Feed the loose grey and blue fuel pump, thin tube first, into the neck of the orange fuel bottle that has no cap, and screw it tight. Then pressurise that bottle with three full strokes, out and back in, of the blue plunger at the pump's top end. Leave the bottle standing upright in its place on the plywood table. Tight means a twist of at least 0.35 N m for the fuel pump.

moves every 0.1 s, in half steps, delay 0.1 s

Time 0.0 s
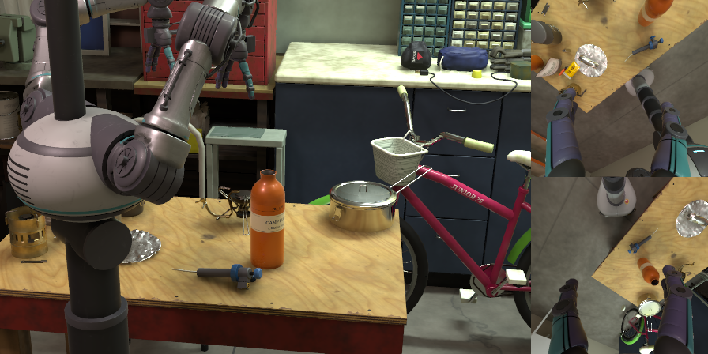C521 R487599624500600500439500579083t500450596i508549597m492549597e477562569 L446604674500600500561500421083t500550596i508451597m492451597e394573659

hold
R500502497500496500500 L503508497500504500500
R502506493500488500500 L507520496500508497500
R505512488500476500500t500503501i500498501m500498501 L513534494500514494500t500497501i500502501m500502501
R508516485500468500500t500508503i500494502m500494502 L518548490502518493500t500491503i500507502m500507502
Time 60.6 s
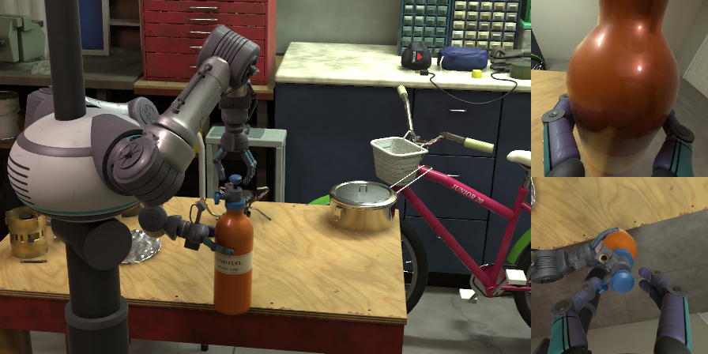C521 R486645625500600500596500472040t500474596i508525597m492525597e486574577 L485682625597521485485500401073t500542596i508457597m492457597e431627660

hold
hold
hold
hold
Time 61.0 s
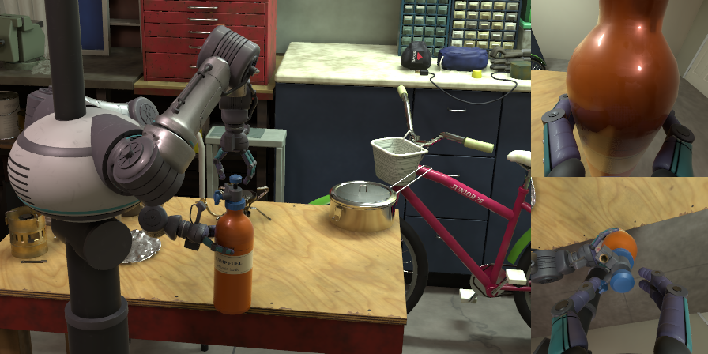C521 R486645625500600500596500472040t500474596i508525597m492525597e486574577 L485682625597521485485500401073t500542596i508457597m492457597e431627660

hold
hold
hold
hold
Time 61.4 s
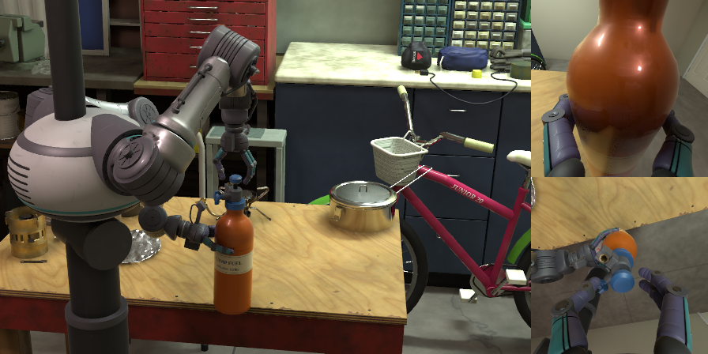C521 R486645625500600500596500472040t500474596i508525597m492525597e486574577 L485682625597521485485500401073t500542596i508457597m492457597e431627660

hold
hold
hold
hold
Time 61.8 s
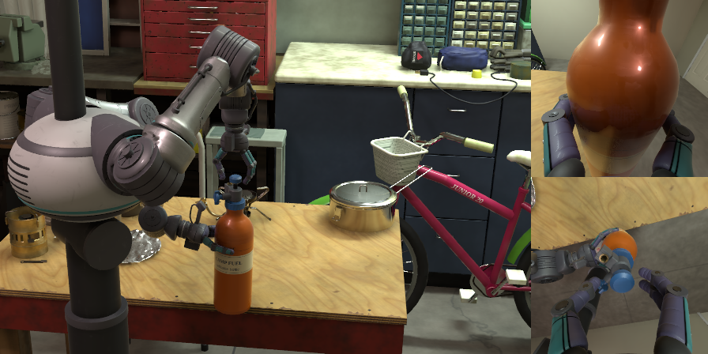C521 R486645625500600500596500472040t500474596i508525597m492525597e486574577 L485682625597521485485500401073t500542596i508457597m492457597e431627660

hold
hold
hold
hold
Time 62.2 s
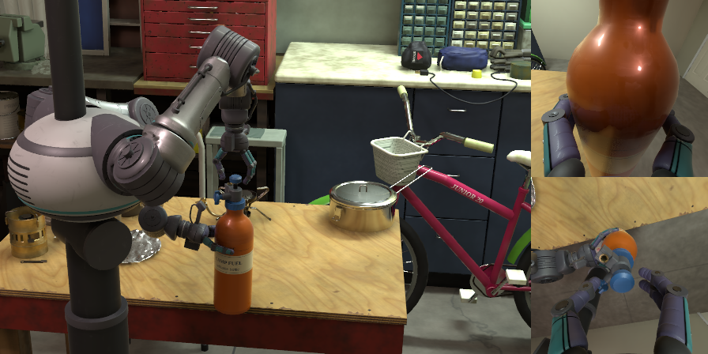C521 R486645625500600500596500472040t500474596i508525597m492525597e486574577 L485682625597521485485500401073t500542596i508457597m492457597e431627660

hold
hold
hold
hold
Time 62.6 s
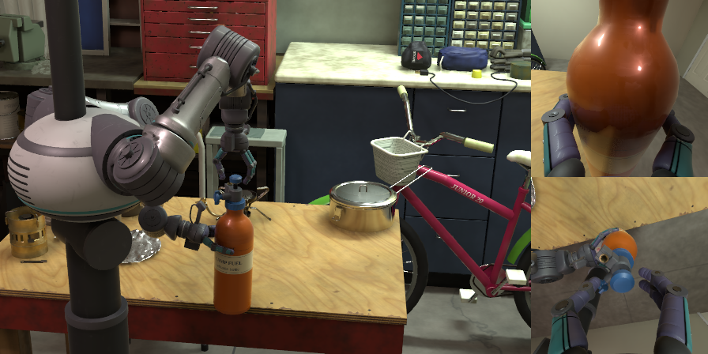C521 R486645625500600500596500472040t500474596i508525597m492525597e486574577 L485682625597521485485500401073t500542596i508457597m492457597e431627660

hold
hold
hold
hold
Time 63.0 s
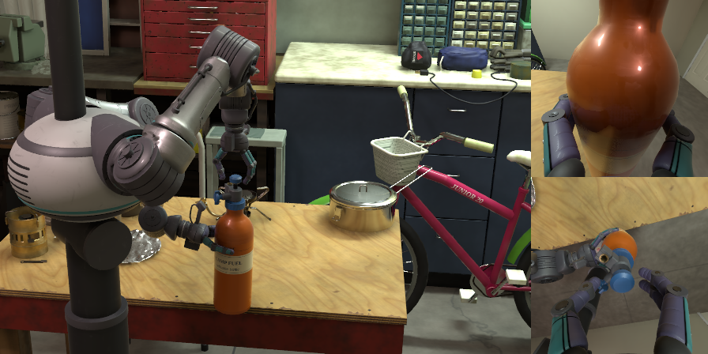C521 R486645625500600500596500472040t500474596i508525597m492525597e486574577 L485682625597521485485500401073t500542596i508457597m492457597e431627660

hold
hold
hold
hold
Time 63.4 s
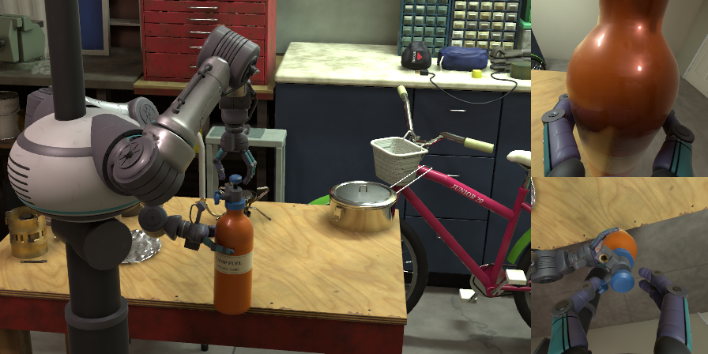C521 R486645625500600500596500472040t500474596i508525597m492525597e486574577 L485682625597521485485500401073t500542596i508457597m492457597e431627660

hold
hold
hold
hold
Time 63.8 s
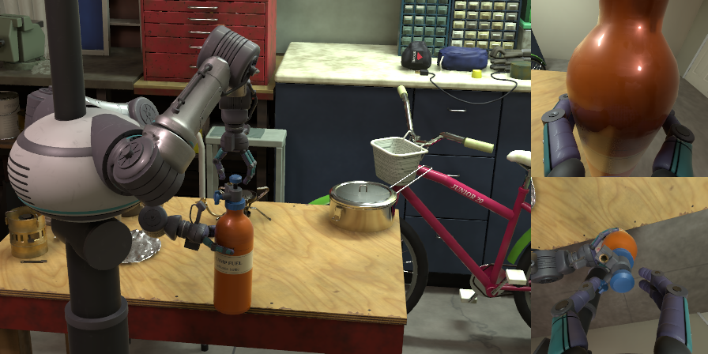C521 R486645625500600500596500472040t500474596i508525597m492525597e486574577 L485682625597521485485500401073t500542596i508457597m492457597e431627660

hold
hold
hold
hold
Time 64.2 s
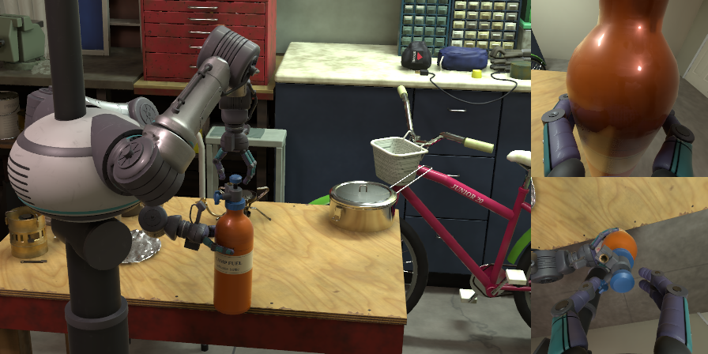C521 R486645625500600500596500472040t500474596i508525597m492525597e486574577 L485682625597521485485500401073t500542596i508457597m492457597e431627660

hold
hold
hold
hold
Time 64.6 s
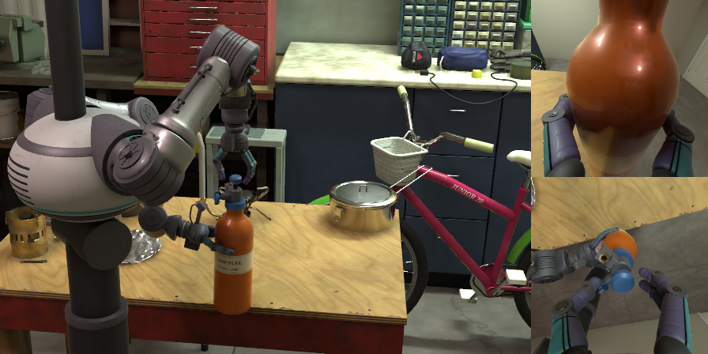C521 R486645625500600500596500472040t500474596i508525597m492525597e486574577 L485682625597521485485500401073t500542596i508457597m492457597e431627660

hold
hold
hold
hold
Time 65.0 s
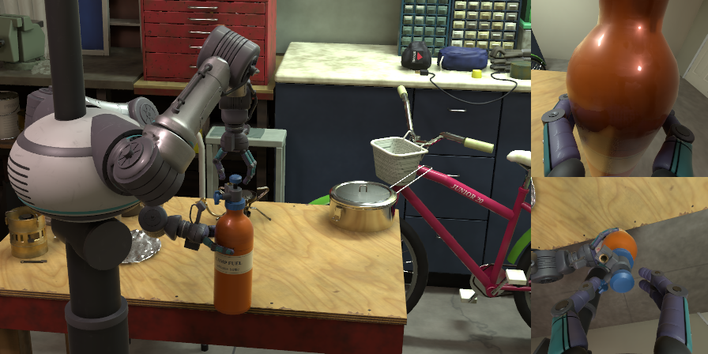C521 R486645625500600500596500472040t500474596i508525597m492525597e486574577 L485682625597521485485500401073t500542596i508457597m492457597e431627660

hold
hold
hold
hold
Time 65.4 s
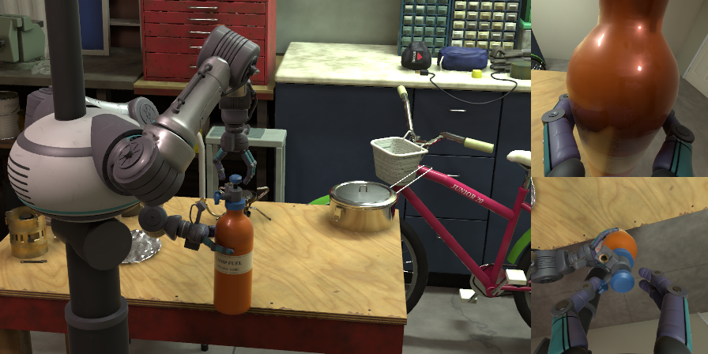C521 R486645625500600500596500472040t500474596i508525597m492525597e486574577 L485682625597521485485500401073t500542596i508457597m492457597e431627660

hold
hold
hold
hold
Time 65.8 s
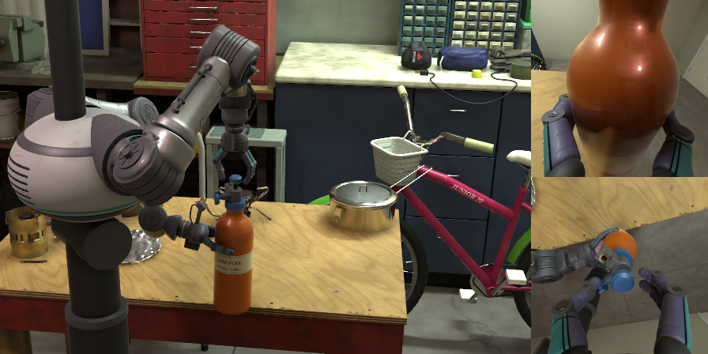C521 R486645625500600500596500472040t500474596i508525597m492525597e486574577 L485682625597521485485500401073t500542596i508457597m492457597e431627660

hold
hold
hold
hold
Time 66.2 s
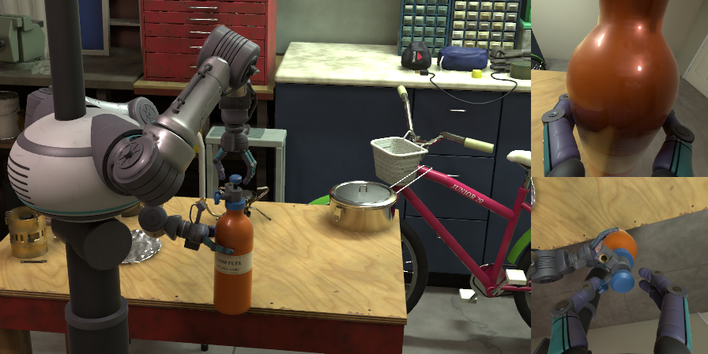C521 R486645625500600500596500472040t500474596i508525597m492525597e486574577 L485682625597521485485500401073t500542596i508457597m492457597e431627660

hold
hold
hold
hold
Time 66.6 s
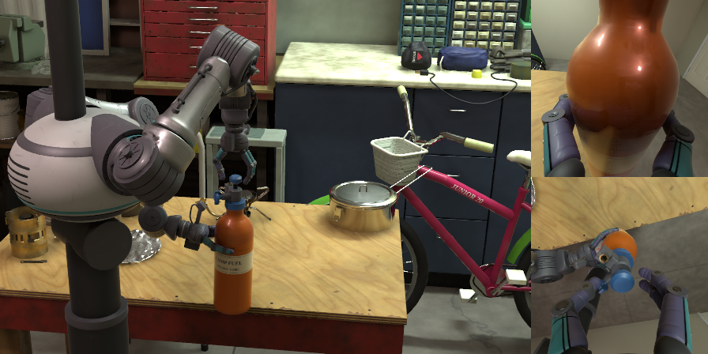C521 R486645625500600500596500472040t500474596i508525597m492525597e486574577 L485682625597521485485500401073t500542596i508457597m492457597e431627660

hold
hold
Lt500465497i500527500m500529500
R503500497t500501500m500499500
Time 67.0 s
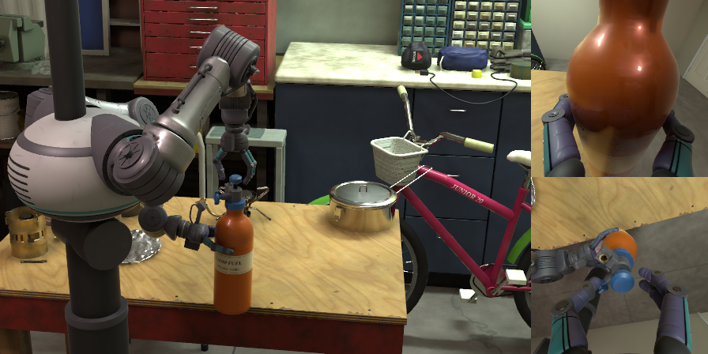C521 R486645625500600500596500472040t500474596i508525597m492525597e486574577 L485682625597521485485500401073t500542596i508457597m492457597e431627660

R507502496t500507499i500495499m500495499
R507502496t500501500i500499500m500499500
Rt500503500i500496500m500496500
Rt500505500i500494500m500494500
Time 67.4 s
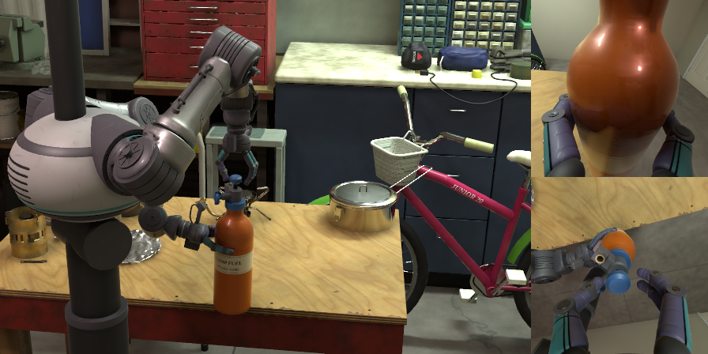C521 R488645624500600500596500472033t500478596i508523596m492523597e486574577 L485682625597521485485500401073t500542596i508457597m492457597e431627660

Rt500509500i500491500m500491500
Rt500511500i500489500m500489500
Rt500507498i500495499m500494498
Rt500517492i500488495m500486494
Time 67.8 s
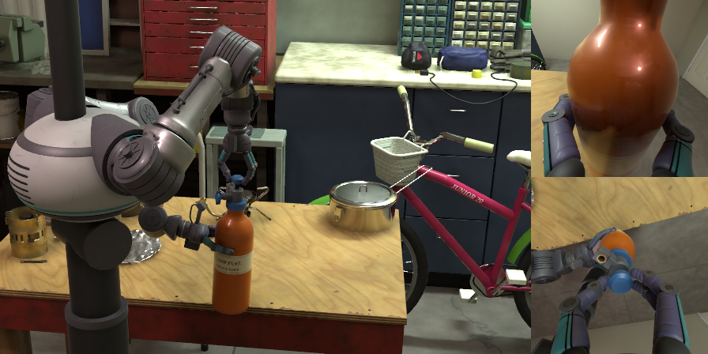C521 R488645624500600500596500472020t500484596i508515597m492516597e486574577 L485682625597521485485500401073t500542596i508457597m492457597e431627660

Rt500526484i500481491m500479490
Rt500526484i500480491m500479490
R500496500t500526484i500480491m500478490
R499484498
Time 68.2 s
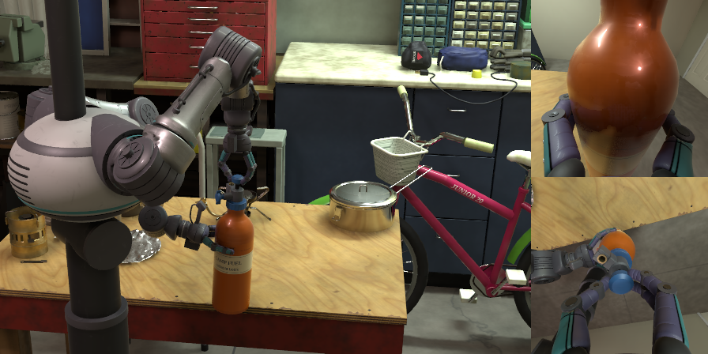C521 R488645624500600500596500472016t500487595i508514596m492514596e486574577 L485682625597521485485500401073t500542596i508457597m492457597e431627660

R499468498e504490486
R502444499
R503426497
R500426497
